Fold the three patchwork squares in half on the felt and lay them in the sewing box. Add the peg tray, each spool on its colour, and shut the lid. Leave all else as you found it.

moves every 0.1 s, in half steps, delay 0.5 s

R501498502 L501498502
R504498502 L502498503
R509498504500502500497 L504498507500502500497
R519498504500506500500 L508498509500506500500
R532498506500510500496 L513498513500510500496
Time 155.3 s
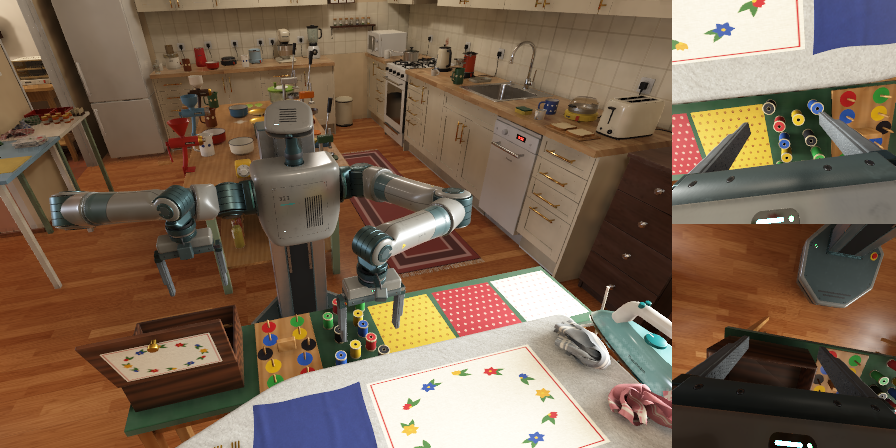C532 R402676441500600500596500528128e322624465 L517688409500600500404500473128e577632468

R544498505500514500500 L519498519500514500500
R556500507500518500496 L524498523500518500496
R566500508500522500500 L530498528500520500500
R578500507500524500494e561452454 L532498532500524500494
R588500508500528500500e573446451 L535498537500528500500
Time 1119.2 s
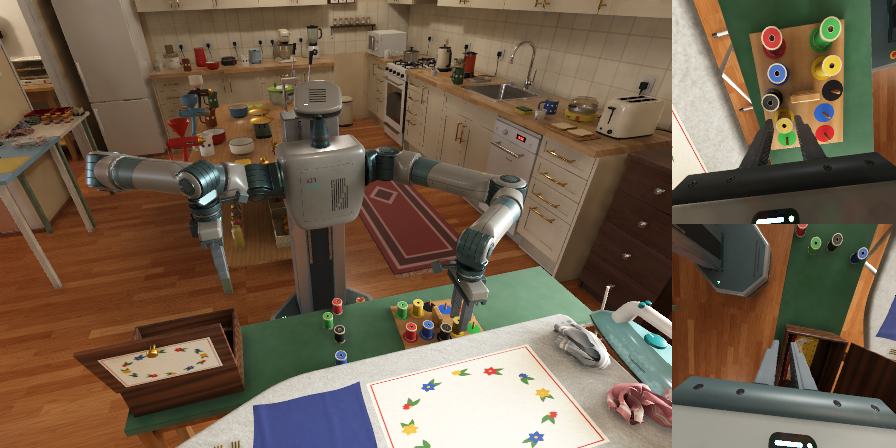C532 R424657432501600500529500404020e350600473 L581703428500600500486500599039e628639499

L392498498e447496446
L383498498e435494439
L376500498e431492440
L371500499
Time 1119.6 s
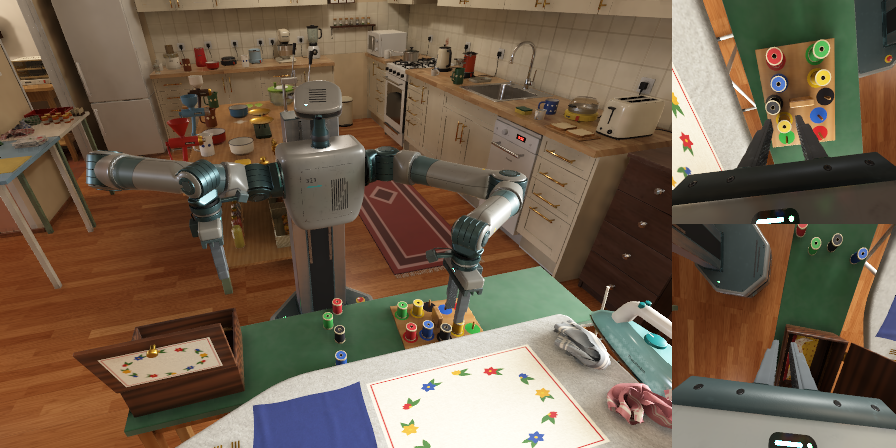C532 R424657432501600500529500404020e350600474 L575694428500600500486500599042e626634496

L370498497
L370498497
L372498496
L376500498
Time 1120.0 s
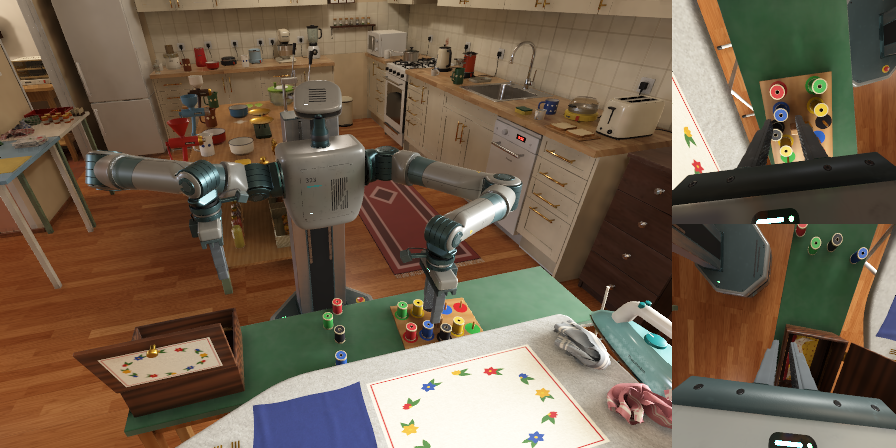C532 R424657432501600500529500404020e350600474 L558693427501600500486500599042e617633488

L382500497
L390500499e411496457
L399500498e418494464
L412500499
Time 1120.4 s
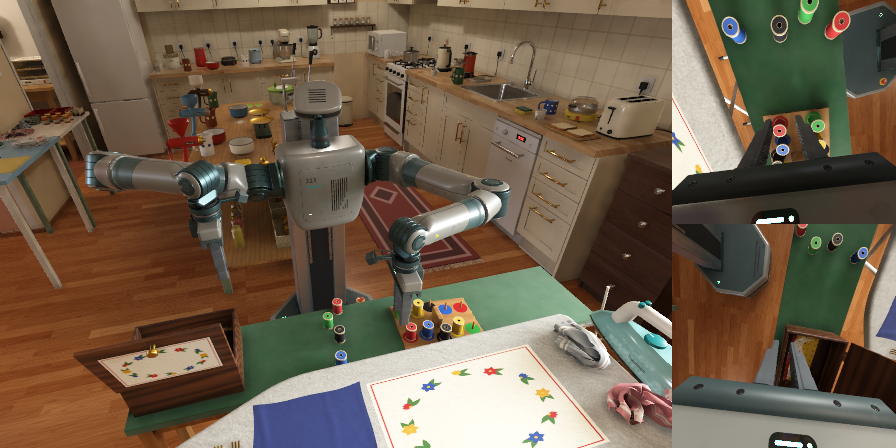C532 R424657432501600500529500404020e350600474 L537694426501600500486500599042e604632477

L425500501
L436504500
L448510500
L460520500
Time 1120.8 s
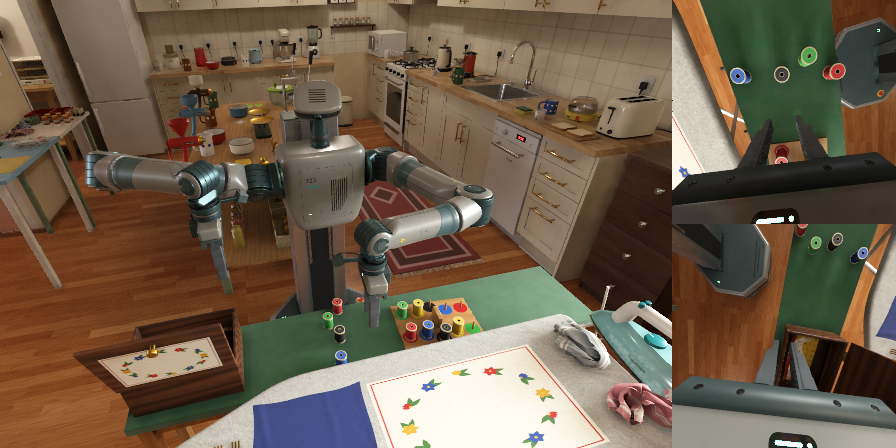C532 R424657432501600500529500404020e350600474 L517694425501600500486500599042e590632469

L469526500
L482534502
L492540503
L499546503
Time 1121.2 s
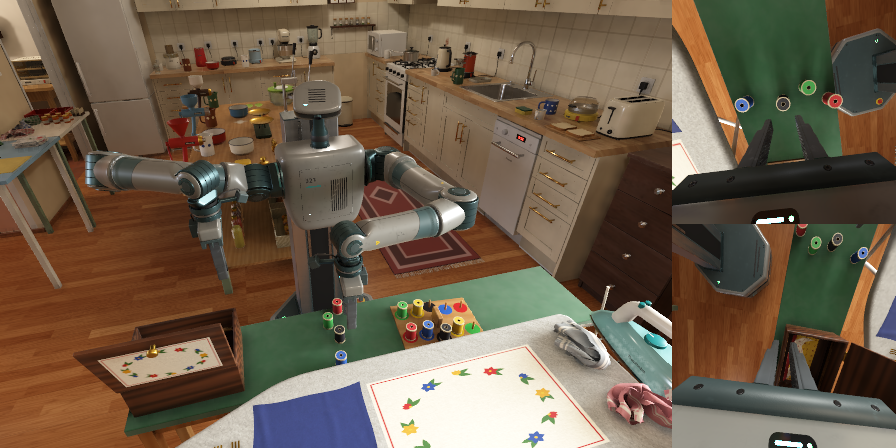C532 R424657432501600500529500404020e350600474 L504694425501600500486500599042e578631465

L501546502
L501542502
L501532502
L501518502
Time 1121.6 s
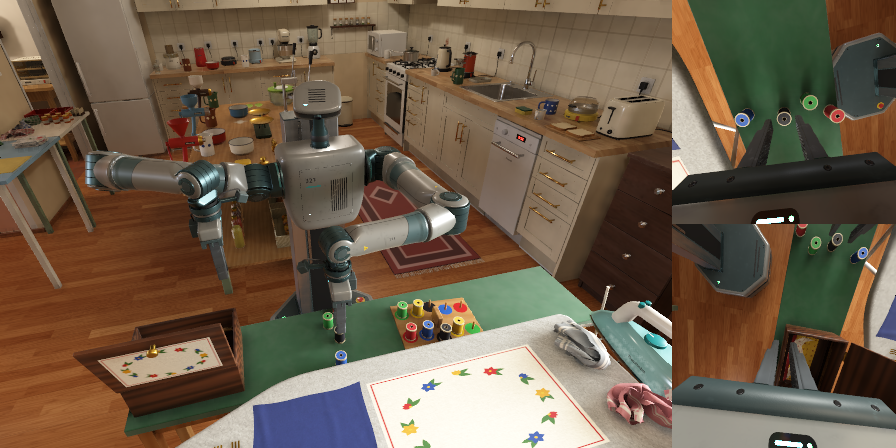C532 R424657432501600500529500404020e350600474 L498698424501600500486500599042e573634463

hold
L500502504
hold
L502500503500500500496
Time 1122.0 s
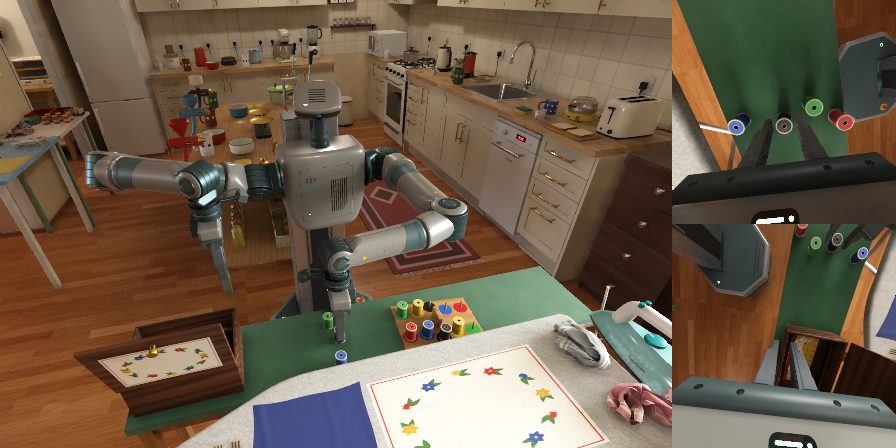C532 R424657432501600500529500404020e350600474 L497706424500600500486500599042e573639462

L501498502
L501498502500500500496
hold
L501498502498500501496
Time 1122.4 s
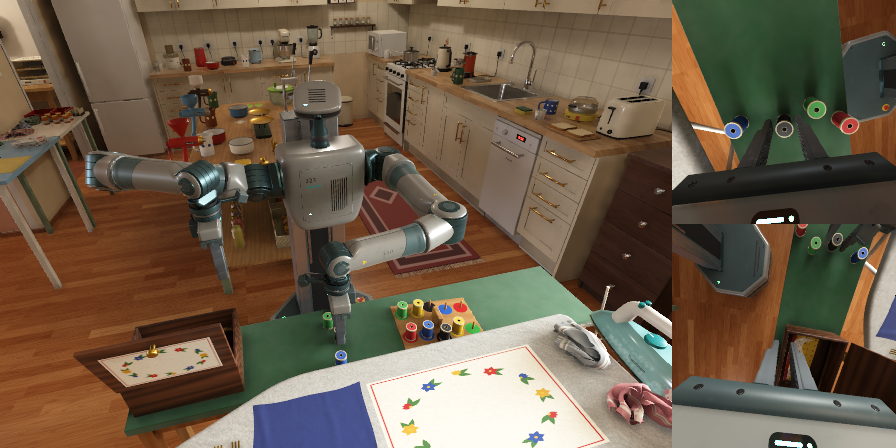C532 R424657432501600500529500404020e350600474 L497709424500600500486500599042e573640462

hold
L502498503500500500496
L502498503500500500500
hold
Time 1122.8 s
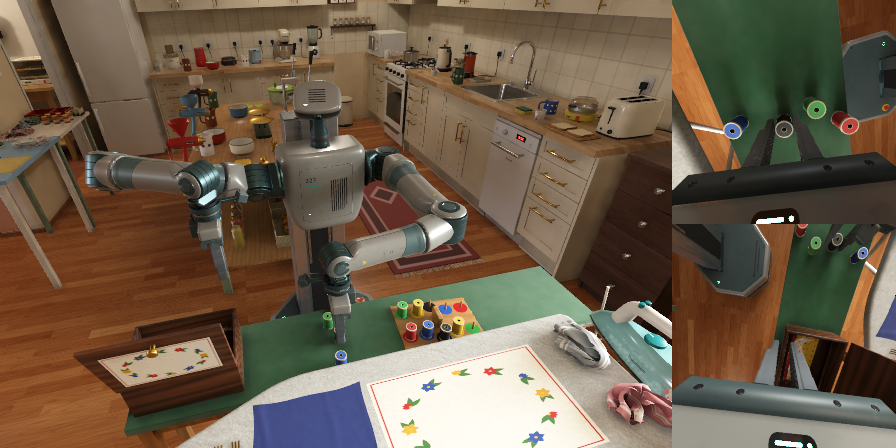C532 R424657432501600500529500404020e350600474 L497709424500600500486500599034e573640462

hold
L501498502500500500496
hold
hold
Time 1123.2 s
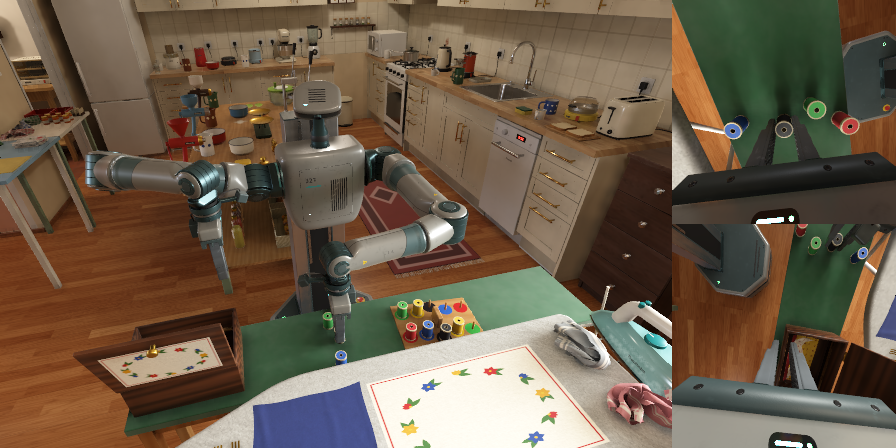C532 R424657432501600500529500404020e350600474 L497709424500600500486500599029e574640463

hold
L501488502
L501476502
L501460502e494472499
L501448502
L501440502
L502438503
L508440505
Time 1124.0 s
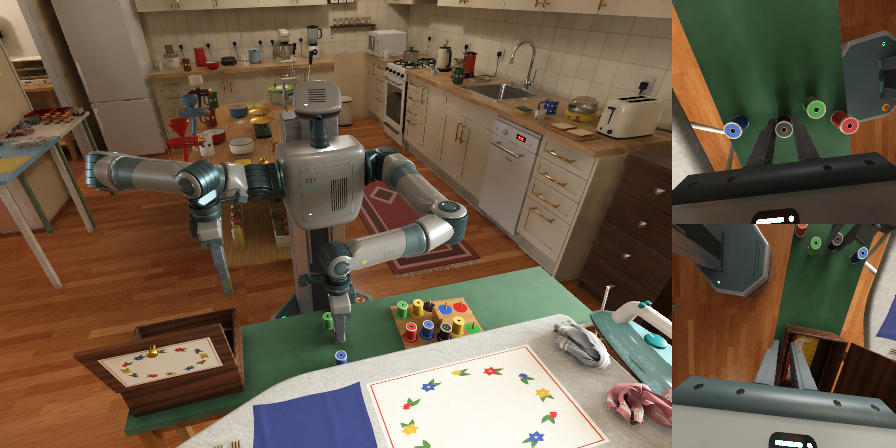C532 R424657432501600500529500404020e350600474 L497708424500600500486500599029e573640462

L513444506
L521454508
L530462510
L540474515
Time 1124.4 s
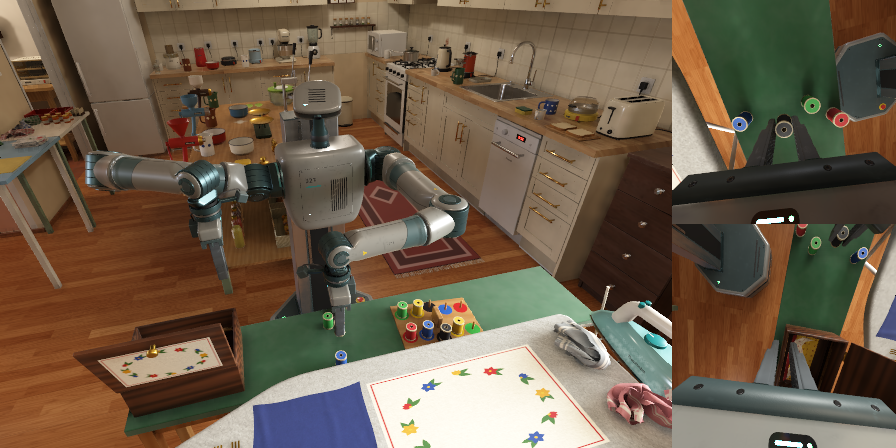C532 R424657432501600500529500404020e350600474 L497700424500600500486500599029e573635463

L551486520
L565494525
L579498531e569500527
L592500536e585500536
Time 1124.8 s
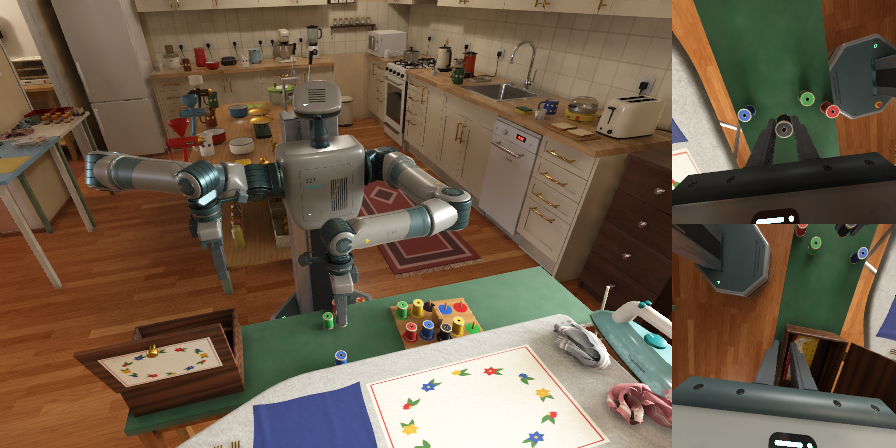C532 R424657432501600500529500404020e350600474 L499692425500600500486500599029e575630463

L602498542
L611498548
L615498550
L619500553
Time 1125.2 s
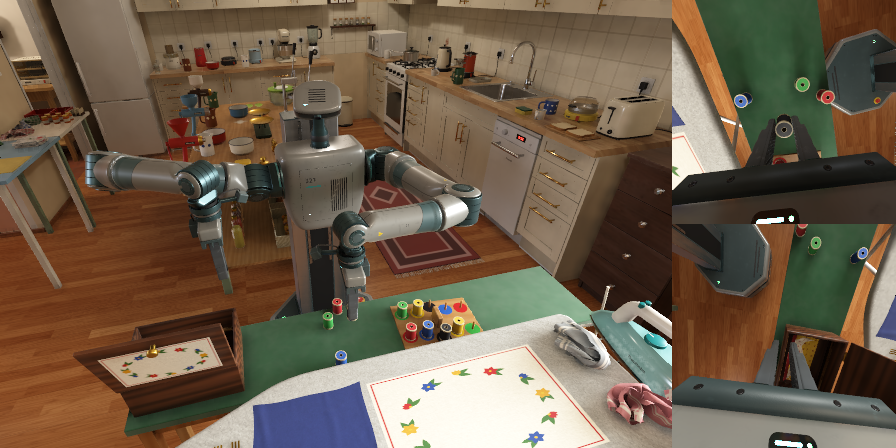C532 R424657432501600500529500404020e350600474 L508689428500600500486500599029e582629466

L620500552
L618500551e596506576
L614498549e587500577
L604498545
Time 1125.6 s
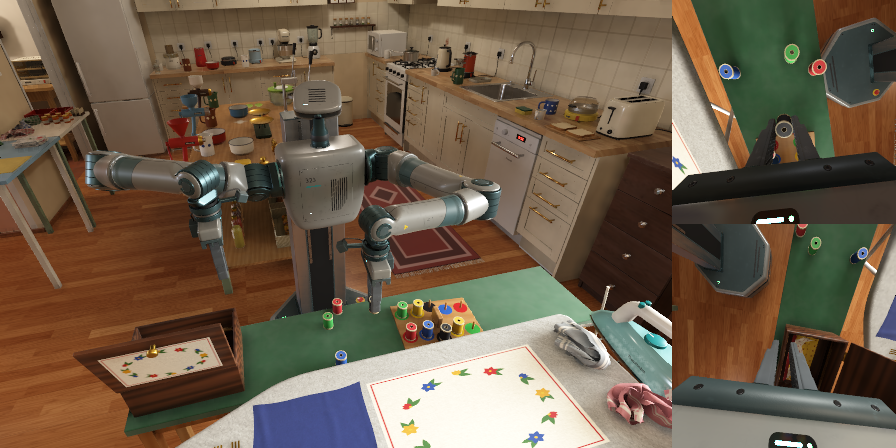C532 R424657432501600500529500404020e350600474 L524690434500600499486501599029e597629473

L595498542
L580500537
L567500531
L554504525
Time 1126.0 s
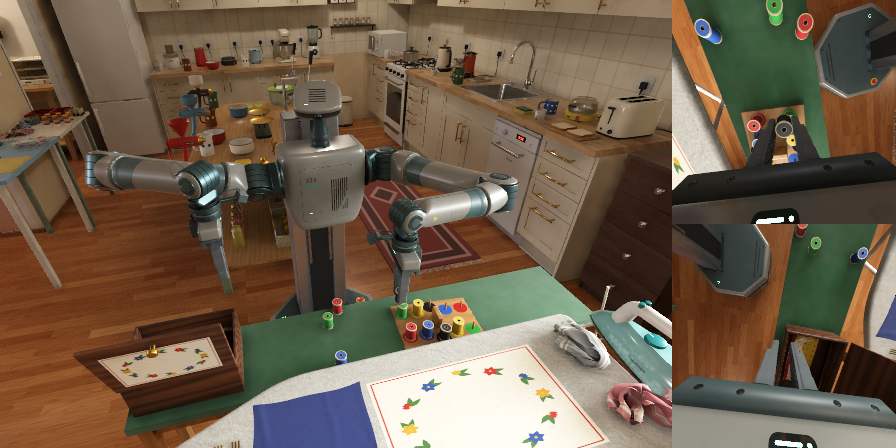C532 R424657432501600500529500404020e350600474 L543690442500600500486500599029e614631485

L543508520
L533514515
L524520511
L514528508
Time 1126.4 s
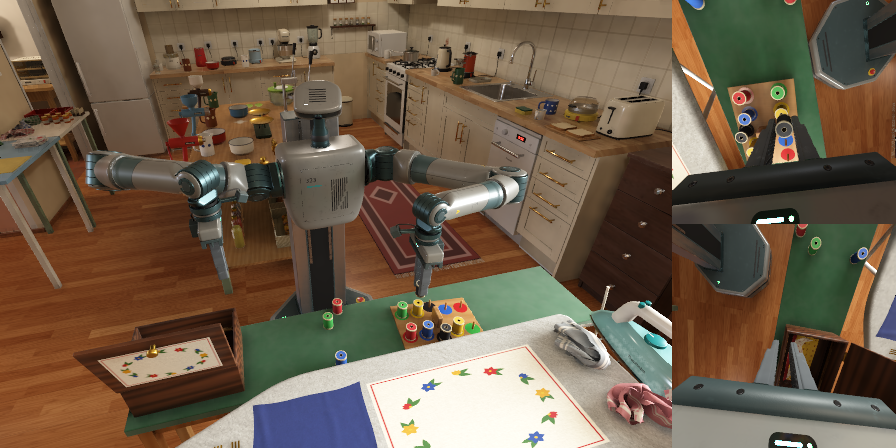C532 R424657432501600500529500404020e350600474 L558690449500600500486500599029e626631497

L508532505
L502526503
hold
hold
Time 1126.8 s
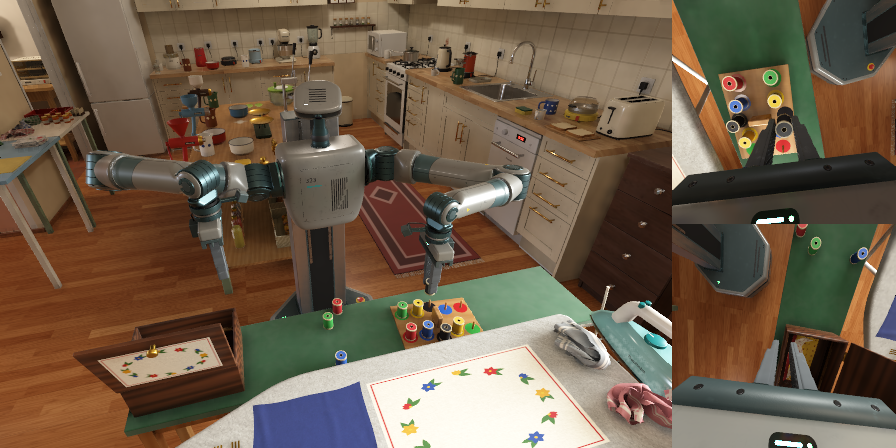C532 R424657432501600500529500404020e350600474 L565692452500600500486500599029e631633504

hold
hold
L501500502
L498504501
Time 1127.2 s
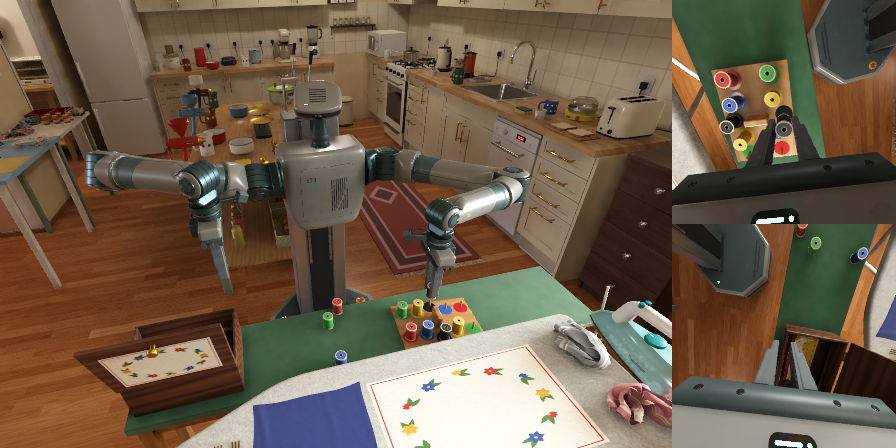C532 R424657432501600500529500404020e350600474 L567696452500600500486500599029e633635505

L498506501
L498508501
L499510503
L499514503
L499516503
L499516503
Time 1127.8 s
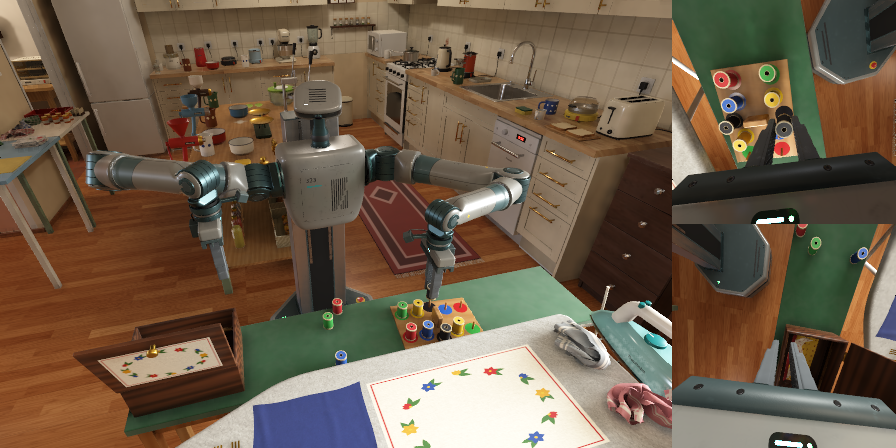C532 R424657432501600500529500404020e350600474 L567697452500600500486500599029e633636505

L501514502
L501510502
hold
hold
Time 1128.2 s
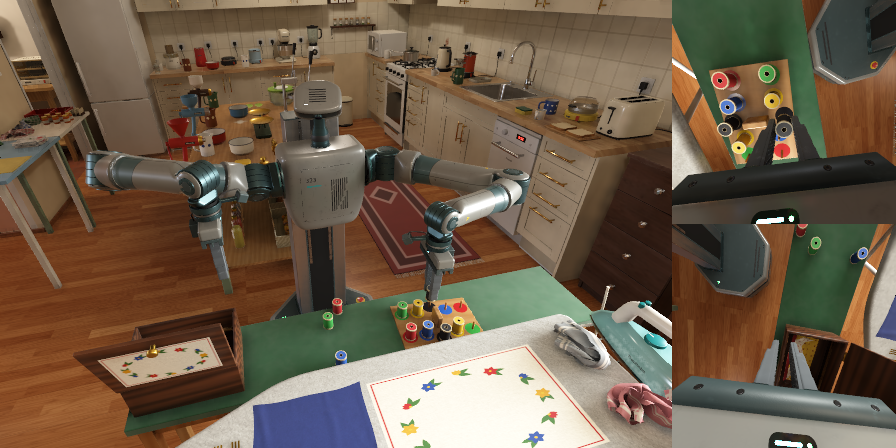C532 R424657432501600500529500404020e350600474 L566699452500600500486500599029e632637505

hold
L499506503
L499516503
L501522502
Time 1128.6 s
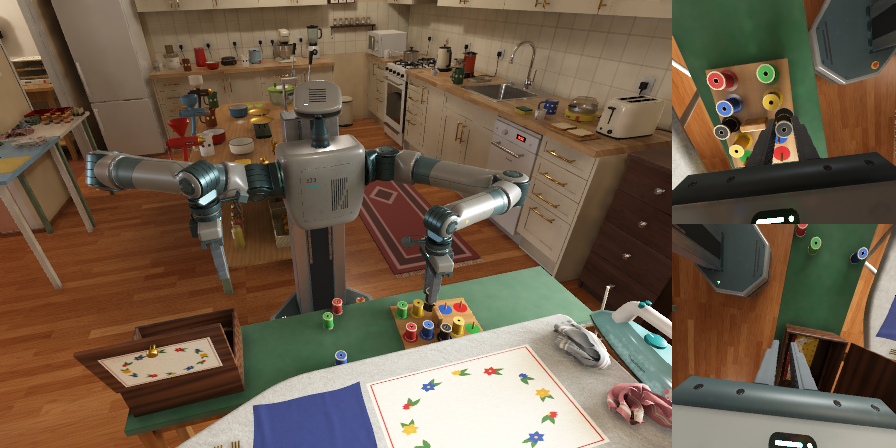C532 R424657432501600500529500404020e350600474 L566701452500600500486500599029e633639505

L501524502
L501516502
L501508502500500500511
hold
hold
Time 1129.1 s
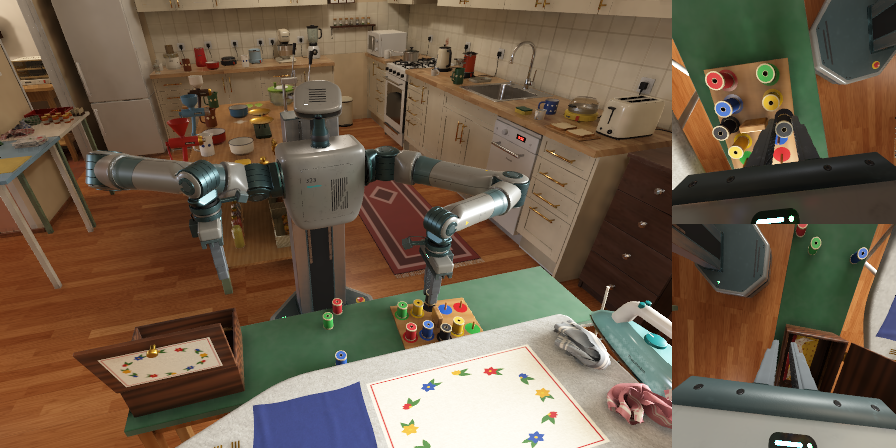C532 R424657432501600500529500404020e350600474 L566703452500600500486500599029e633639505

hold
hold
hold
L499486503
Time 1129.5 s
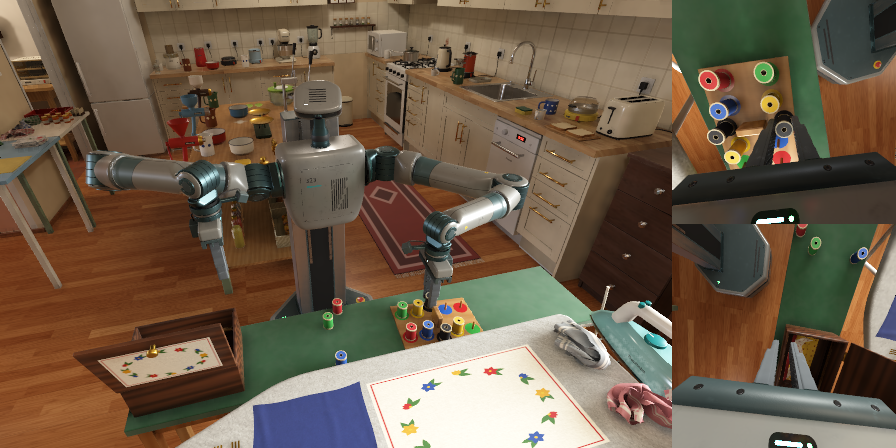C532 R424657432501600500529500404020e350600474 L566706452500600500486500599033e633641505

L499472503
L499454503e500470500
L497444499498500501503
L482442490
L463446476500500500500
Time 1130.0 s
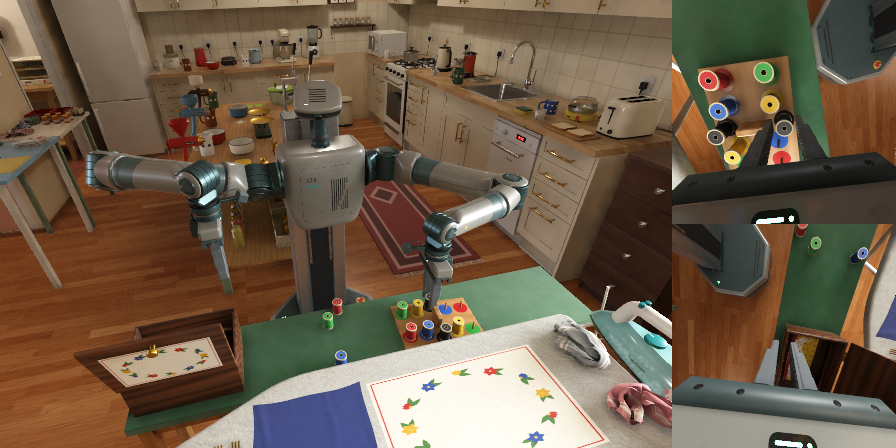C532 R424657432501600500529500404020e350600474 L566706452500600500486500599040e633641505

L446464463
L433480455
L426492450
L421496446
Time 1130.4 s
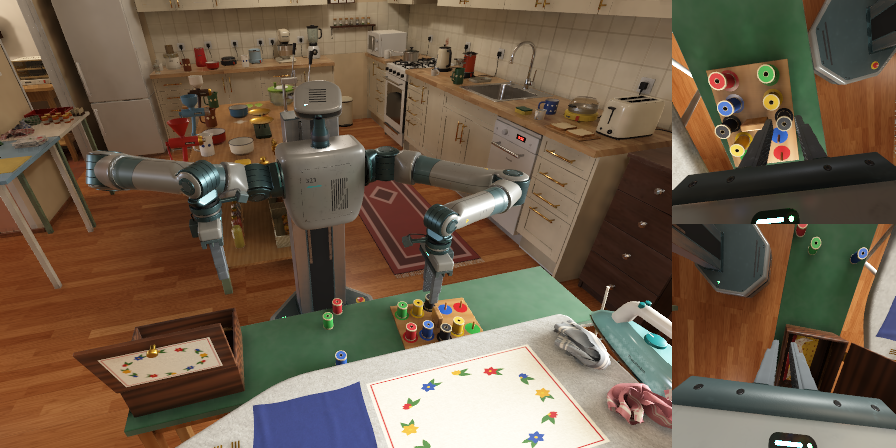C532 R424657432501600500529500404020e350600474 L566699452500600500486500599043e633637505

L416498442
L412500440
L408500437e416494430
L407500436
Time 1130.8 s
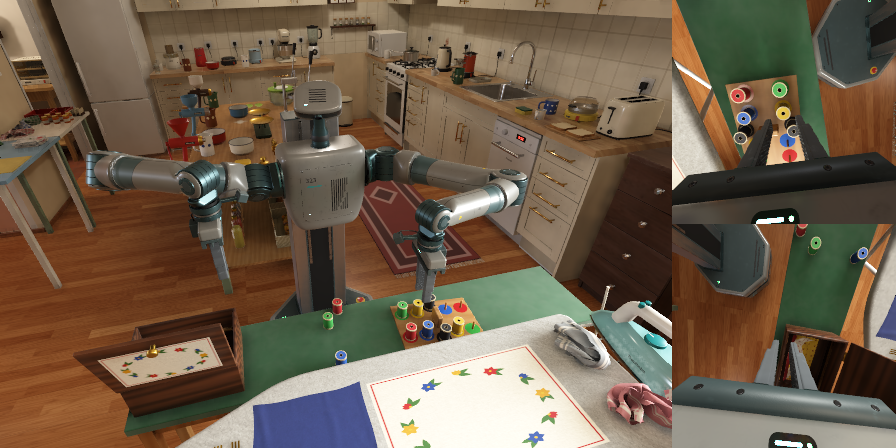C532 R424657432501600500529500404020e350600474 L557694446500600500486500599043e627634497

L407498436
L407498436
L408498437
L411500438
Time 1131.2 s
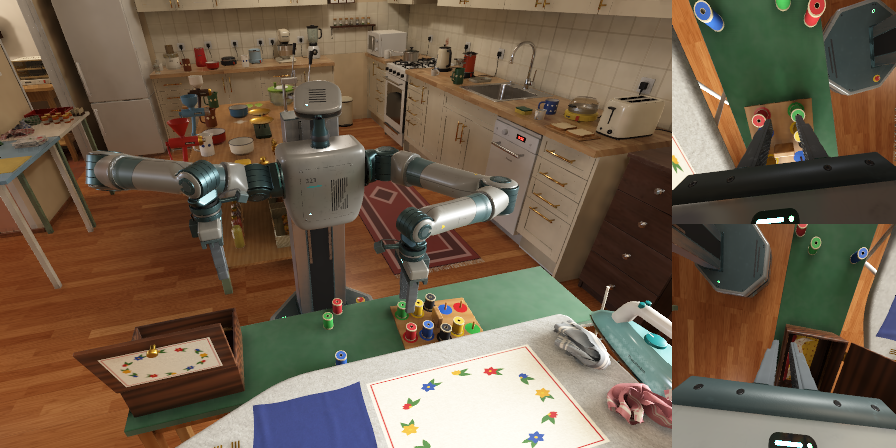C532 R424657432501600500529500404020e350600474 L544693436500600501486499599043e615633485

L415500440
L420500444
L425500448e410498467
L429500452e414496472
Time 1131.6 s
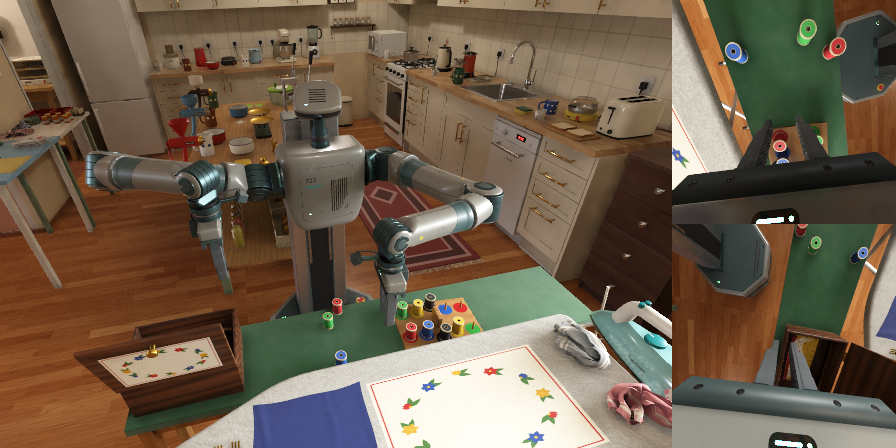C532 R424657432501600500529500404020e350600474 L528693425500600501486499599043e600632474

L438498459
L444500464
L452504469
L458510472
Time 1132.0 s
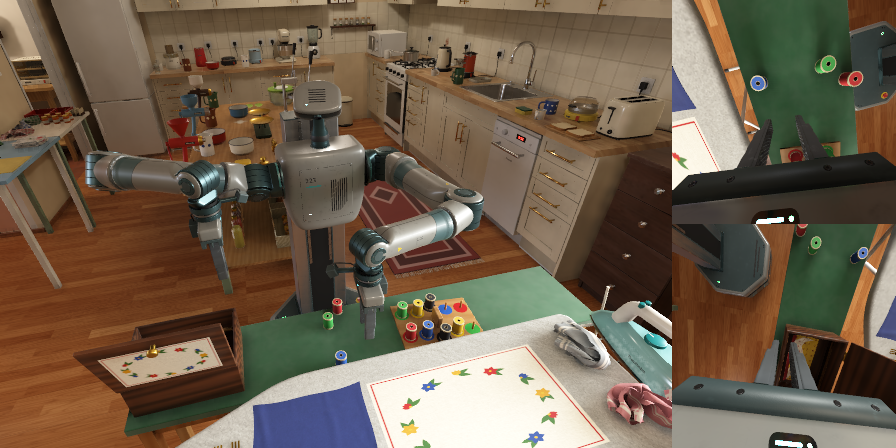C532 R424657432501600500529500404020e350600474 L514694415500600501486499599043e584633466

L467518478
L475526483
L485534491
L493540497
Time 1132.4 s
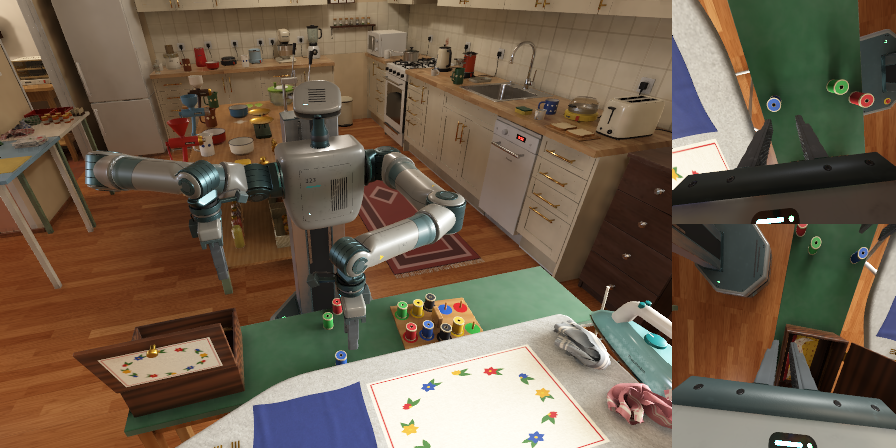C532 R424657432501600500529500404020e350600473 L504694408500600501486499599043e571632462

L500544500
L502546503
L502542503
L501532502
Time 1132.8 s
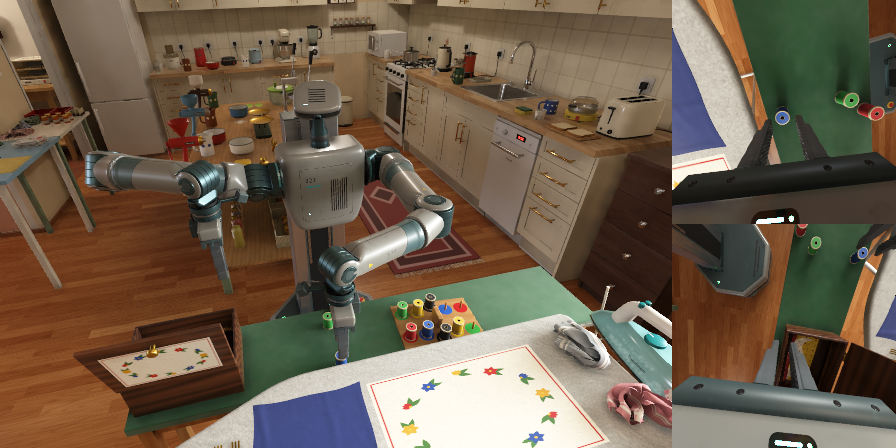C532 R424657432501600500529500404020e350600474 L498698404500600501486499599043e562634460

L501520502
hold
hold
hold
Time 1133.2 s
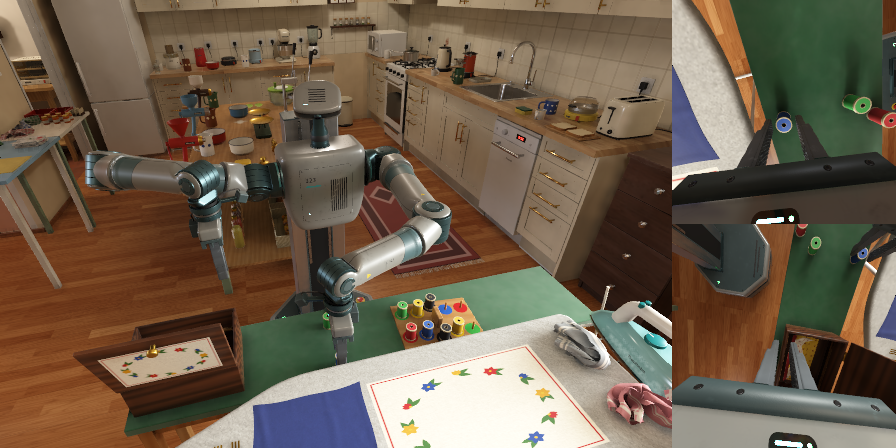C532 R424657432501600500529500404020e350600474 L498705403500600500486500599043e561638460

L502496503500500500496
hold
L501496502500500500496
L501498502
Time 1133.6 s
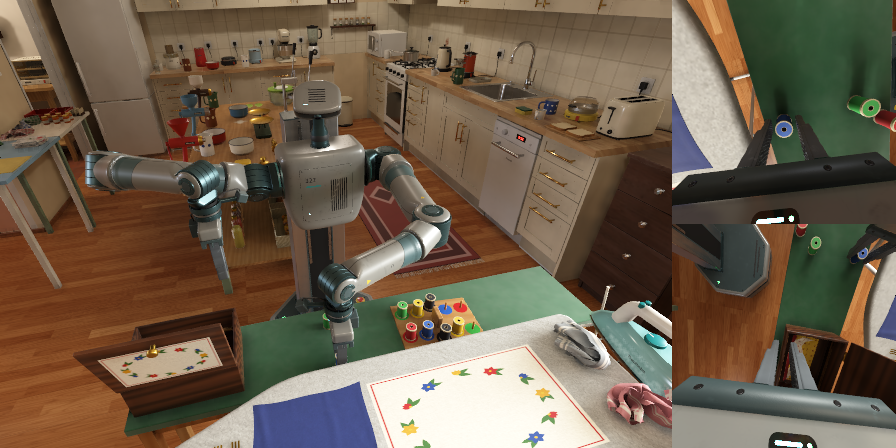C532 R424657432501600500529500404020e350600474 L498709403500600500486500599043e562641460

L501498502498500501496
hold
L502498503500500500496
L499498503500500500500
L499498503e494496499
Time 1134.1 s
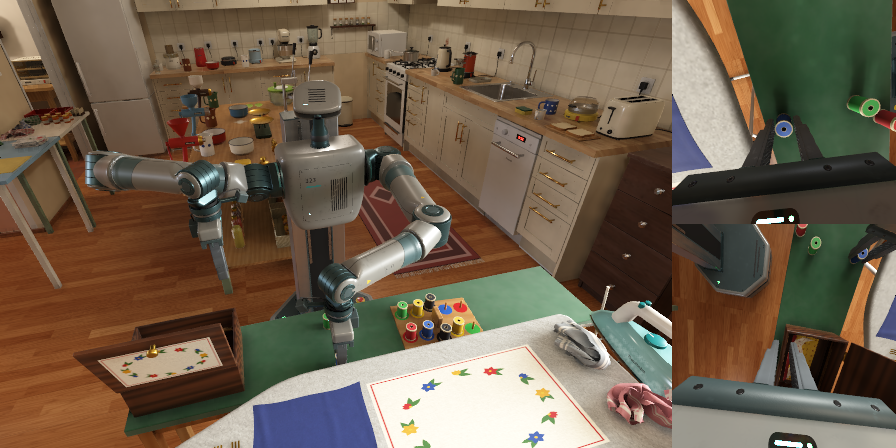C532 R424657432501600500529500404020e350600474 L498708403500600500486500599035e562641460

hold
L502498503500500500496
hold
hold
